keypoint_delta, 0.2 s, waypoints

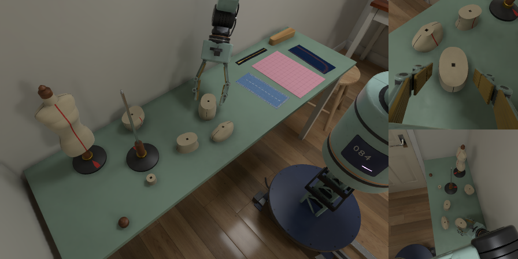R 67 790 781, -15 83 -54, -96 0 28, 103. Camera 858, 0 80 61, 100 0 0

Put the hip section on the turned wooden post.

R497522486498500500498500500
